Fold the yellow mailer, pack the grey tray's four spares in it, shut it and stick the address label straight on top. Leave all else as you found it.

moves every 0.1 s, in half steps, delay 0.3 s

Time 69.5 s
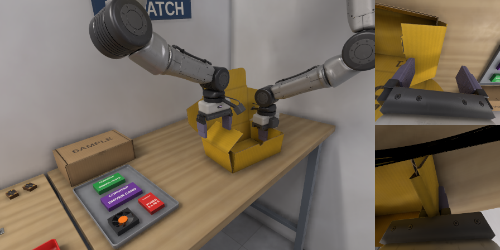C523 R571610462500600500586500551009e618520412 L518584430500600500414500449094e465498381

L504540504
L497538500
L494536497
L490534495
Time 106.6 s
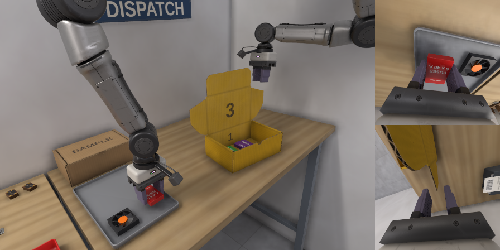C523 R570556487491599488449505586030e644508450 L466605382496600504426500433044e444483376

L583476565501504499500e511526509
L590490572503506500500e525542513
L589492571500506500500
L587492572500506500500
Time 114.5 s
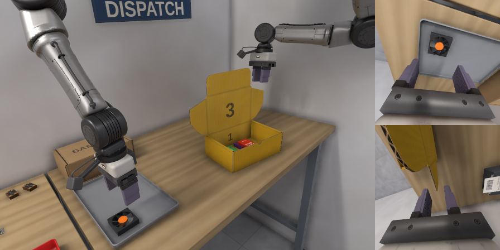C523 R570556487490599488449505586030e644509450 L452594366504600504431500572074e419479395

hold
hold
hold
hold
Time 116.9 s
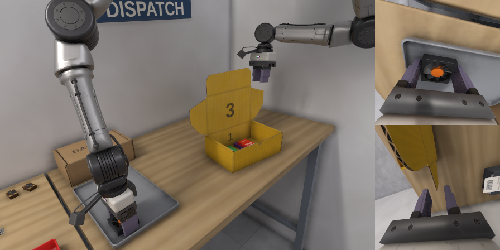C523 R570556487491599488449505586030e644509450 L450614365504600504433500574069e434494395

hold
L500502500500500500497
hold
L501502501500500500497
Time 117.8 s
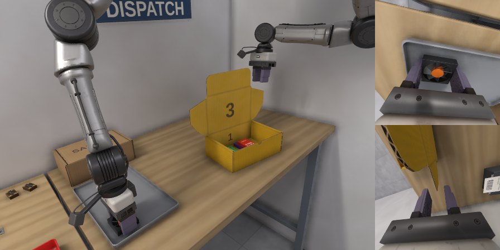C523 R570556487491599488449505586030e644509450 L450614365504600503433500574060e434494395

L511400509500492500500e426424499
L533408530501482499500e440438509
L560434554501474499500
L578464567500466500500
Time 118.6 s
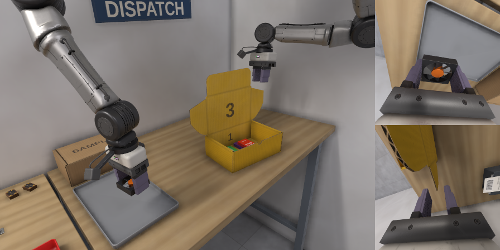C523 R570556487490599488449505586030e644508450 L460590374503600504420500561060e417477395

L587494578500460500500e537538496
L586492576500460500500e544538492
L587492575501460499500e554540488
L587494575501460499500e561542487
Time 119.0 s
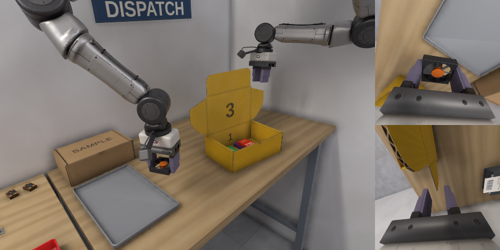C523 R570556487491599488449505586030e644508450 L479588391502600505406500535060e423483394

L586494576500460500500e570544488
L587494575500460500500e578544491
L586498576501458501500e585546496
L584500575500460500500
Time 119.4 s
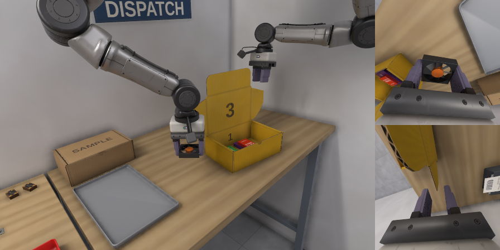C523 R570556487491599488449505586030e644509450 L497587407501600505400500506060e433491392

L586500576500460500500
L587498575500460500500
L583510573500464500500
L572528573500470500500
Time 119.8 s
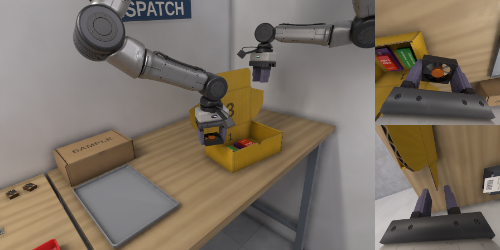C523 R570556487491599488449506586030e644508450 L516586423499600505403500476060e451501391

L550532555501482499500
L524516527501492499500
L503504503e502506509
hold
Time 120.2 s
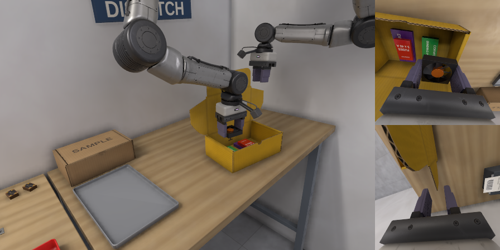C523 R570556487491599488449506586030e644508450 L533589438497600504413500451060e472509394

hold
hold
hold
hold
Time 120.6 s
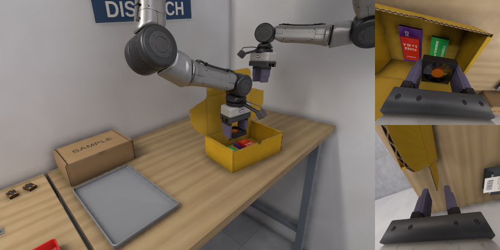C523 R570556487491599488449505586030e644509450 L536591442497600505415500448060e476511397

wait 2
L497532503
L496564504
L494578508
L495574507
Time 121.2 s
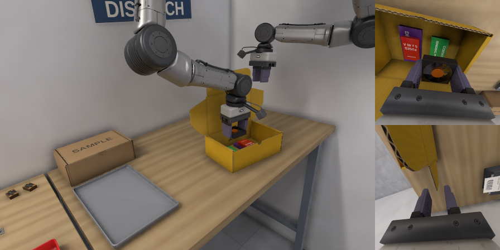C523 R570556487491599488449505586030e644509450 L536591441498600505414501448060e476511397

L497556506
L500534503
L500516500
hold
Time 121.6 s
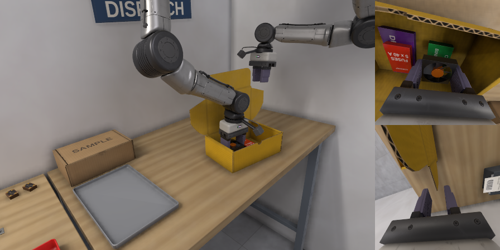C523 R570556487491599488449505586030e644509450 L535608443497600505414500448060e479514403

hold
L500500500500500500510
hold
hold
hold
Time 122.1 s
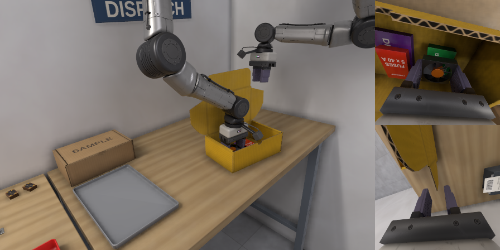C523 R570556487491599488449505586030e644509450 L535610443498600505414500448060e481515406

hold
hold
L499492499
L500456494e483490481
L502416487e472480463
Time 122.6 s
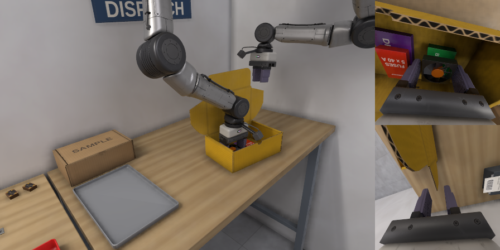C523 R570556487491599488449505586030e644509450 L535610443498600505414500448070e481515406

L498398477499504501500e466472450
L490398468499512501500e460470450
L472408463499524501500e440468458
L454420461497536500500e421468472
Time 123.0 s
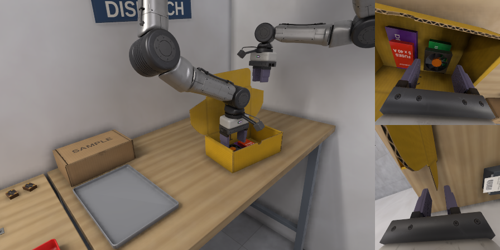C523 R570556487490599488449505586030e644508450 L535599441498600505414500448070e477513401

L444432462497546500500e410472487
L445440463497552500500e408474500
L446444465497554500500e409474510
L446446468497554500500
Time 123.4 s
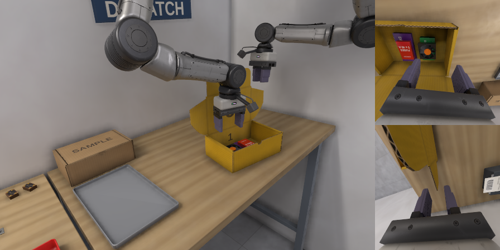C523 R570556487490599488449505586030e644508450 L528580434498600503406500466070e465507393

L450454475499554499500
L457462488502554496500
L460470507503554494500
L462476518502554496500
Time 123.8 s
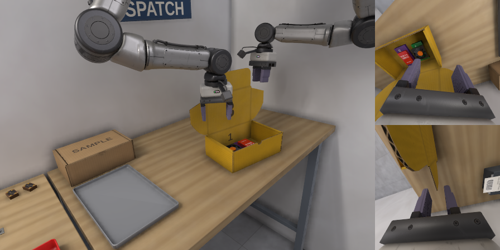C523 R570556487490599488449505586030e644508450 L517568427500600502400500505070e446501394

L464482532502554496500
L468488542503552494500e445496577
R500508500 L469492550505552493500
R500514500 L472494550506552492500
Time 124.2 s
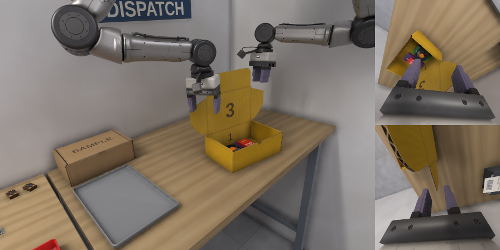C523 R570556487491599488449505586030e644508450 L508562428504600503410503543070e432497403

R501518499500498500500 L474494548506552492500
R503516500 L475496544505548493500
R503510500 L483498529503530494500
hold
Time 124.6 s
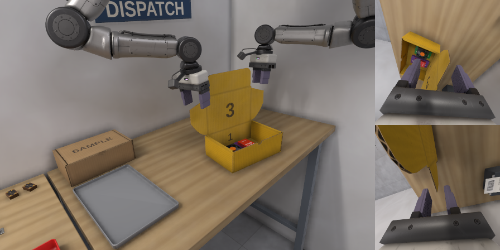C523 R570558487490599488449505586030e644508450 L502560439511599504433505574070e420496419

L501500499
R500500500 L501500499500500500500
hold
L500500500
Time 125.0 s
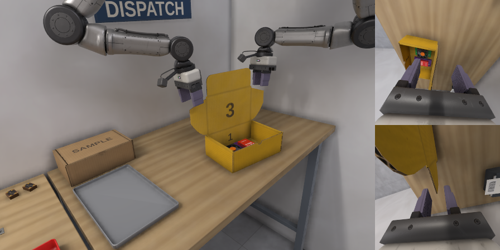C523 R570560487491599488448505585030e644509449 L499560443515599503448505585070e415493428

hold
hold
L501500501
hold
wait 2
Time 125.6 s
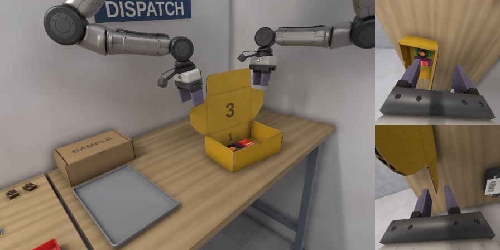C523 R570560487491599488448505585030e644509449 L500560444515599503448505585070e415493428

R503500497501506501492 L501500499500496500460
R505500493503510500500 L503500497501492501460
R505500493503508500500 L502500496501494501460
R500504497 L501506499500498500460
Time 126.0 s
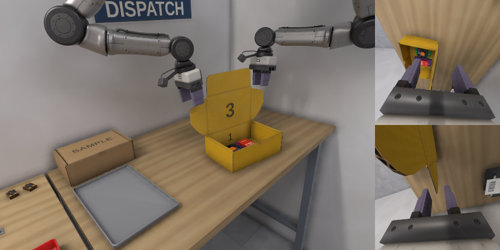C523 R570559487490599488449505586030e644509449 L500560444515599503448505585070e415493428

R496532498 L504532502500500500464
R492558494 L508556503
R495556491 L507554502
R496536496 L504536502
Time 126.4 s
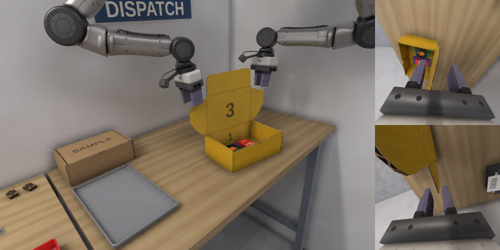C523 R571560486490599490453504588022e645509447 L500561443514599504445504583045e416494427

R499516499 L503516500
L500504500
R500500500
hold
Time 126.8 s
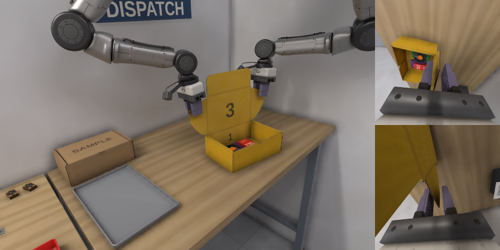C523 R570570485490599490453504588022e642510446 L502571444514599504445504583022e419497427

L500500500
hold
hold
R500500500500500500478 L500500500500500500478
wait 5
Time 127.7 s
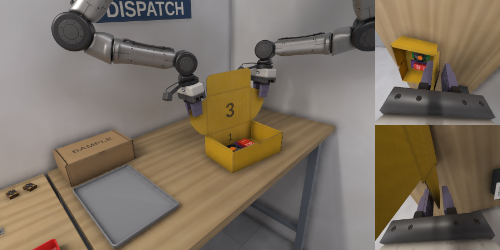C523 R570571485490599490453504588022e642510446 L501571444514599504445504584022e420497427

hold
hold
R502500496500512500500 L504500496500488500500
R505500487500532500500 L509500489500468503500
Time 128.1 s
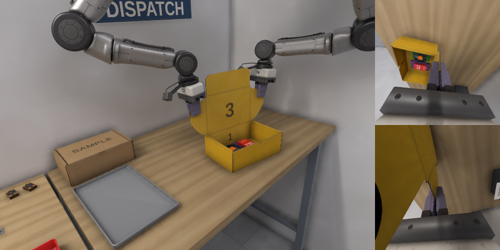C523 R570571485490599490453504588002e642510446 L501571444514599504445504584003e420497427

R508500479501546499500 L515500484500454503500
R507500475501550499500 L518500481500448503500
R505500476501552499500 L519500485500448503500e534510448
R503500476501552499500 L520500487500448503500
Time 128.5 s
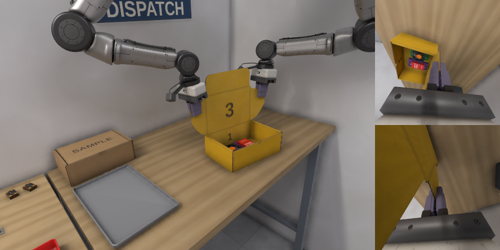C523 R571571483489599492466503594002e643511443 L503571442512599506434503575002e421498424

R500500476503552500500 L522500488501448501500
R498500474503552500500 L525500488501448501500
R498500474503552500500 L526502490501448501500
R497502476504552502500e478506437 L526502493503450503500
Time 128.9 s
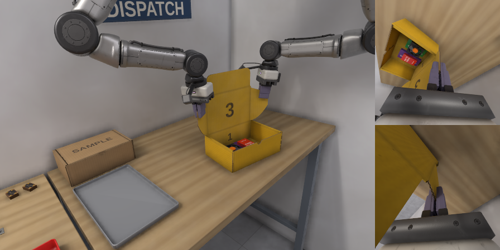C523 R571571478487599498503502600002e643512432 L506571439507599511411502545002e428499412

R494502476504552502500e472504434 L524502494503448503500
R491502476503550503500 L526502496504448502500
R488502478504550504500 L526502498504450502500
R488502478504552504500 L526504498507450502500e560502462
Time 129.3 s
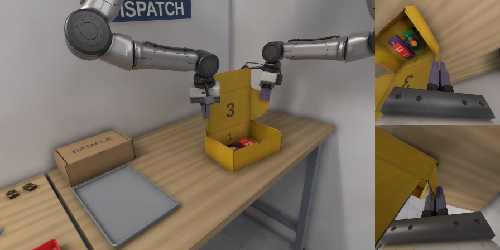C523 R571571473487599506540500592002e640513420 L511571437501599515400500509002e439500400

R487502480504552504500 L524504500507450502500
R487504480504550504500 L522504504507450502500
R490506480507546507500 L524506503510452502500
R492510480511540512500 L523510498515460505500
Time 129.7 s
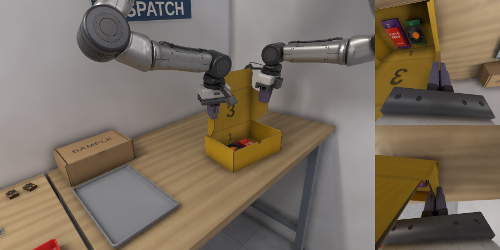C523 R569571468488598514571499570002e633514407 L517571437494598518404499471002e451500390

R500516476520526517500 L520518487525474510500
R511526474533510521500 L518526475536490519500e542494484
R520534468543500523500 L517534468541500525500e538502495
R523536471544496522500 L516538470541504527500e541510506
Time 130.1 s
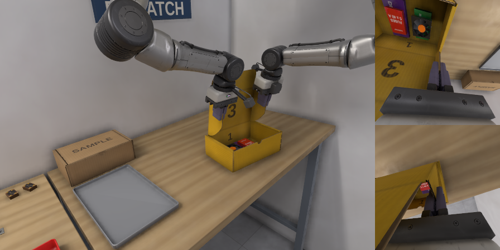C523 R567573464486596525590501544002e626512394 L521573437484596524418501443002e465499383

R518538478544496522500 L513542472540504526500
R516540482544496522500 L513544475541504527500
R511532485533496516500 L508536482532504520500
R506516492515500508500 L503518492514502509500
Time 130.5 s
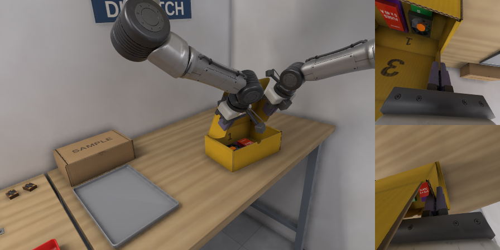C523 R570580458470580552589504545002e631504382 L525580431468580551418503443002e474499381

hold
R499500501499500499500
hold
hold
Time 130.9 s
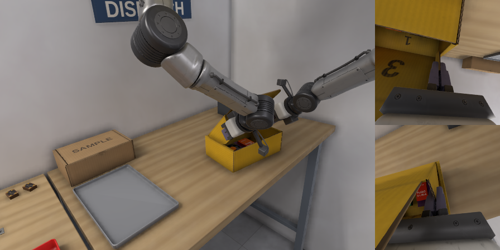C523 R572585455461564566588504548002e623501374 L526585428460565565416503445002e483503385

R499500501499500499512
hold
hold
hold
hold
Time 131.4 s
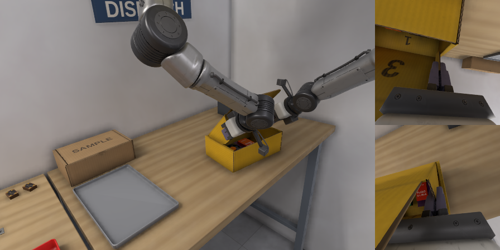C523 R572585456461565566588504548002e624501374 L526585428460565565416503445002e483503385

hold
R509482486501498499500
R531452463503492494500
R547430441503490494500
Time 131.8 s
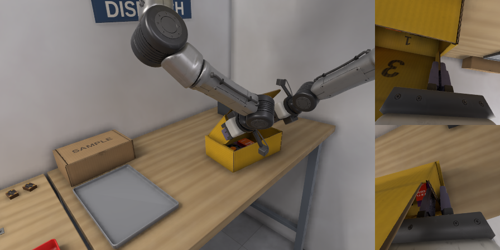C523 R572585456462565565588503548014e624501374 L526585428460565565416503445002e483503385

R548426434
R537424431497498497500
R527422432489498491500
R498426453479500486500
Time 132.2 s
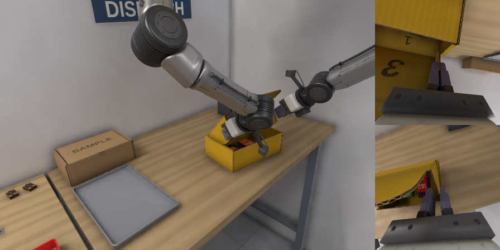C523 R579575447460565564585500552014e631493368 L526585428460565565416503445002e483503385

R458436481471502483500
R426444502464502478500
R418448507460500474500
R420466508462498476500
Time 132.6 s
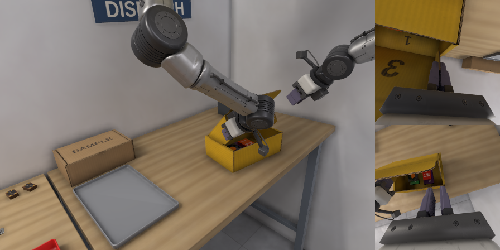C523 R581559435465575557585500553014e640476360 L526585428460565565416503445002e483503385

R430496512466498480500
R448512515477500486500
R476510509489500494500
hold
